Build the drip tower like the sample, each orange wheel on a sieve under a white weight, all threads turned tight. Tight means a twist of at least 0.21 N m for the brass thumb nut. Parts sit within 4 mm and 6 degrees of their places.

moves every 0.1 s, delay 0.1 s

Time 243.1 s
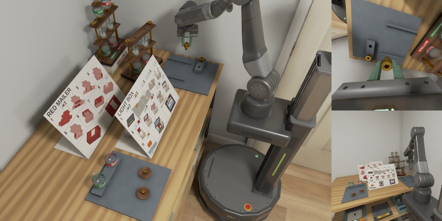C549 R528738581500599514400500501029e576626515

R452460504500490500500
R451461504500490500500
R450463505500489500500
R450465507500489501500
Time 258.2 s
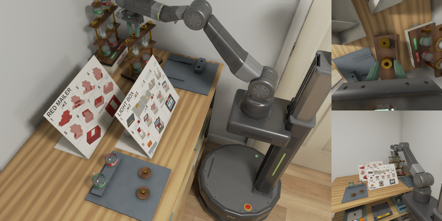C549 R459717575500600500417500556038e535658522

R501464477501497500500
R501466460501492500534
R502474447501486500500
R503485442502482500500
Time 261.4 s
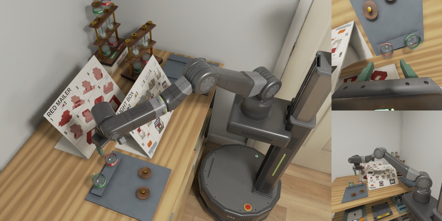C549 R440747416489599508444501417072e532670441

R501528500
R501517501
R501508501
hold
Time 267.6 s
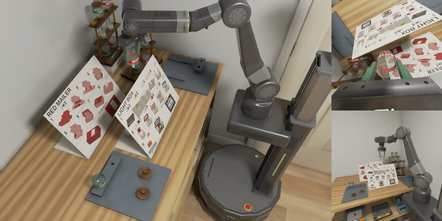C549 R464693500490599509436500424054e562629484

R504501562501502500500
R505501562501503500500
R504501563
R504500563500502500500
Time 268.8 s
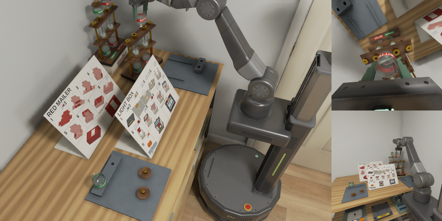C549 R468696583491599509428500430054e547646521

R503509527
R502509514
R501505504
hold
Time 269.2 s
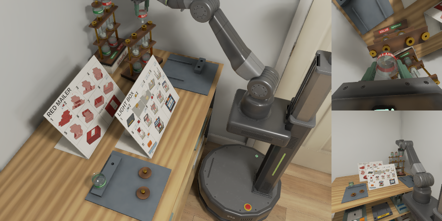C549 R469700597491599510428500431054e543654530

R501499499
hold
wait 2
R501499497
hold
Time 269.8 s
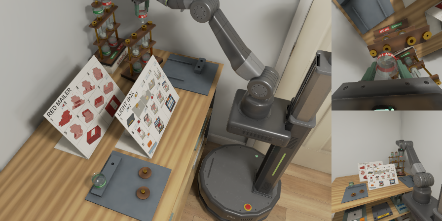C549 R469700597491599510428500431054e543654530

hold
hold
R501500498
R502501496
R504502495
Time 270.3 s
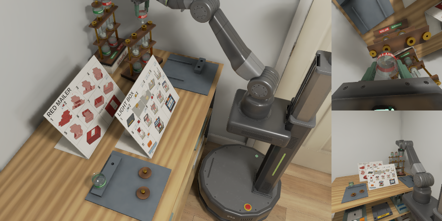C549 R469701597491599510428500431054e543653529

R504502495
R504502496
R504503496499500500500
R503502496
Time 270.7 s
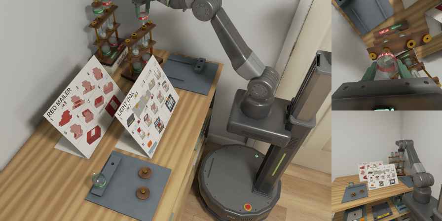C549 R470702595491599510428500431054e545651528

R502501497
R501502498
R501503499
R501504499
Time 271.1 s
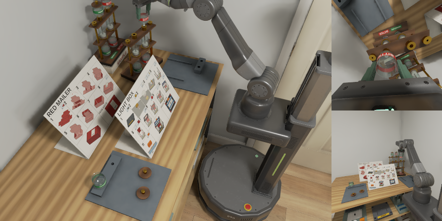C549 R471703594491599509428500431054e546650528

R501505499
R501504499
R501504499
R501505499
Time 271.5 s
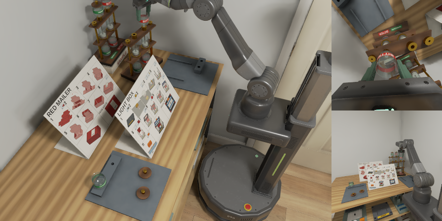C549 R471706594491599509428500431054e546650528

R501504499
hold
hold
R501500499500500500510
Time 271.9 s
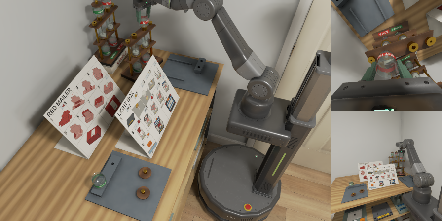C549 R471708595491599509427500431054e546650528

R501500499500500500509
hold
hold
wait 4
R501491499
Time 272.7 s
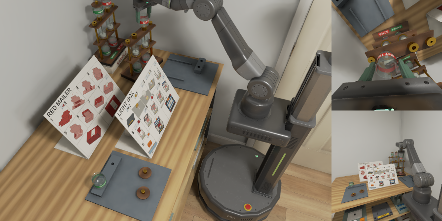C549 R471708595491599509427500431063e546650528

R501483499
R501475498
R500469495
R499465483
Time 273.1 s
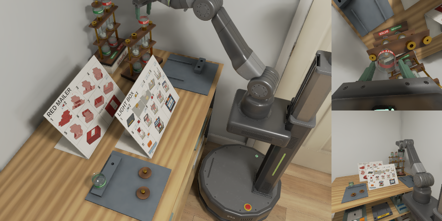C549 R471703595491599509427500431063e546650528

R498465469501499501500
R496476453501496501500
R495490442501493502509
R494501438501493502500
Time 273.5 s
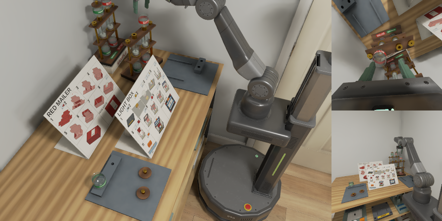C549 R469688582489599510429499429063e548644520

R495506438501494501500
R494509439501494501500
R494510439500494502500
R495510439500495502500
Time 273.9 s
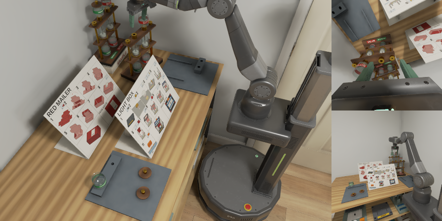C549 R466691555486598511437500422072e556634505

R495510439501495502500
R494510439501494501500
R494510439500494501500
R494510439500494502500
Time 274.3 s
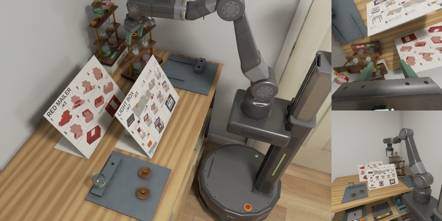C549 R463695528483598511444499417072e561629493

R495510439500494502500
R495510440500495502500
R495510440501495502500
R495511440501494501500
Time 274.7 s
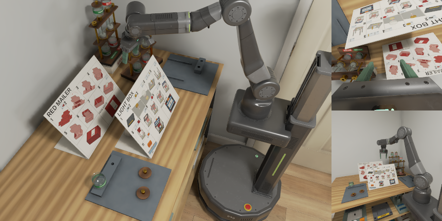C549 R460700500479597510451499413072e563628484

R495511439500494501500
R494510440500494502500
R495509440500494502500
R495510440500494502500
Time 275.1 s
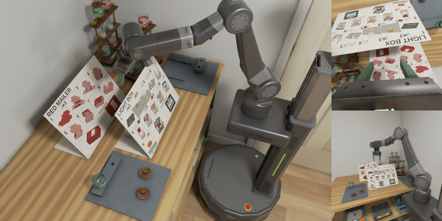C549 R457705473477597510459499409072e561630474

R495510440501495502500
R494510440501495502500
R493511440500494502500
R492514442500493502500
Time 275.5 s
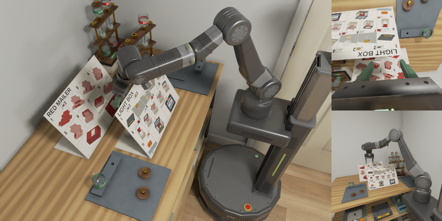C549 R454710446474596509466500406072e557635462

R489515443500494502500
R485518444500494502500
R482522447500494502500
R477526451500494502500
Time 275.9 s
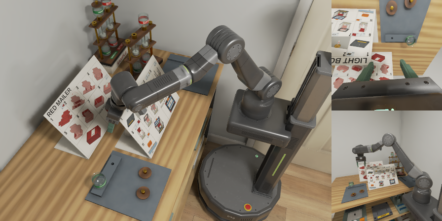C549 R448718420470595508476500403072e550645449

R473529455500494502500
R473535460500494502500
R474540465500494502500
R479543474500496502500
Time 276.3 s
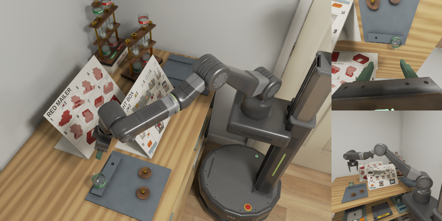C549 R437731399468595506484500401072e539665435

R485544482
R492542490499499501500
R496539495
R498529498
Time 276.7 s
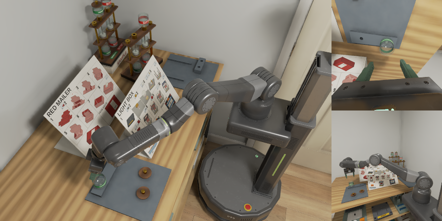C549 R430751390467594504488500401072e532684428

R500518499
R502508500
R502501501
hold
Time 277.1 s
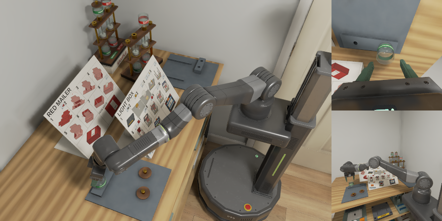C549 R429760389466594504488500401072e531688427

hold
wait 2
R501499502
R502498503
R502498502
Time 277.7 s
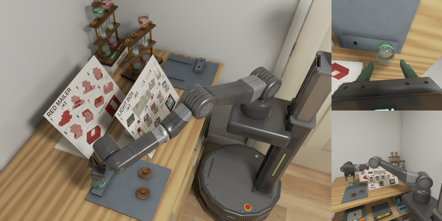C549 R429760390466594504488500401072e531688427

hold
hold
R502505501
R502511501
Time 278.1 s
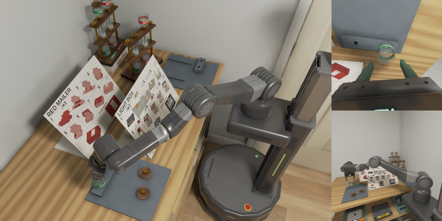C549 R429760390466594504488500401072e531688427

R501516501
R501517501
R501516501
R502512500
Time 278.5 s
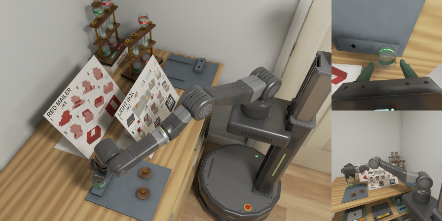C549 R429767390466594504489500401072e530690427

R502506500
hold
hold
R501498501500500500460
R501499501500500500460
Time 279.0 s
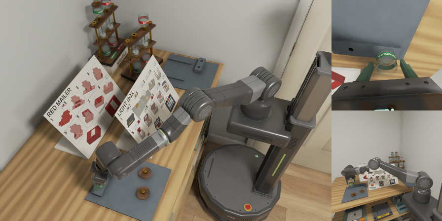C549 R429771390466594504488500401072e530692426

R501499501500500500460
hold
R502498501500500501460
R502499501500500501490
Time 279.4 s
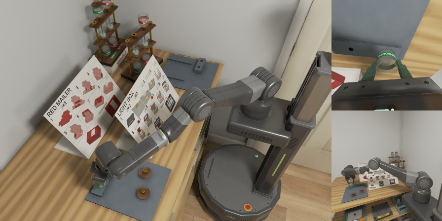C549 R429771390466594504488500401054e530692426

R501499500500500500490
R501499500500500500490
hold
hold
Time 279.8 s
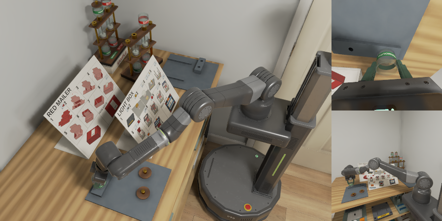C549 R429771390466594504488500401054e530692426

hold
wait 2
R501491501
R501482501
R502471501
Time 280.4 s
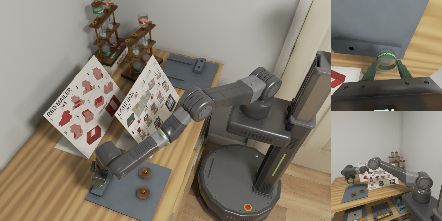C549 R429769390466594504488500401054e530691426

R502464502
R502453504
R502444508
R504441515
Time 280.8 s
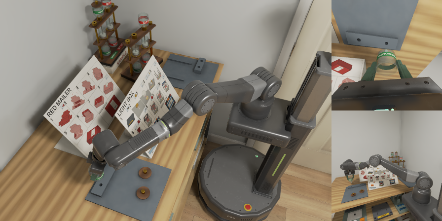C549 R429751391466594504489500401054e532684428

R505441522
R505444531
R506448537
R507454543
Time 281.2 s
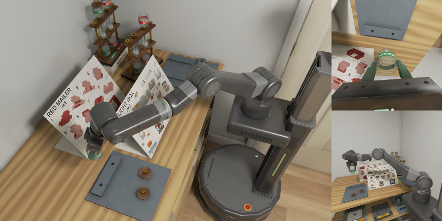C549 R431726402466594504489500401054e535670435

R508459548
R509465553500502500500
R510469556500503500500
R509474558500503500500
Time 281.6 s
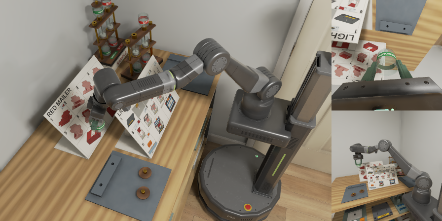C549 R434710424466594504487500401054e541653448

R509479560
R510483561501502499500
R510485561501503500500
R510488561
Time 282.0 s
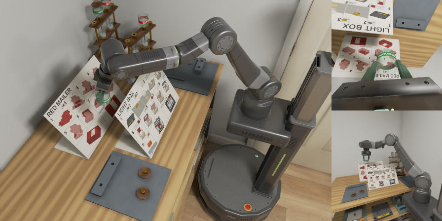C549 R437701450466594506483500401054e547642461

R510491562500502500500
R510493563500502500500
R510495563500502500500
R510495563500502500500
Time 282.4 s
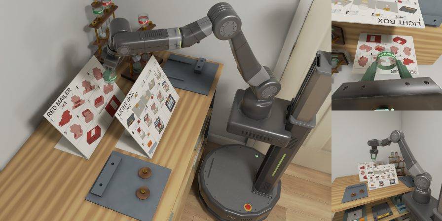C549 R441698478466594506481500402054e553635474

R510496563500502500500
R510497563501502500500
R510497563501502500500
R510497563500503500500
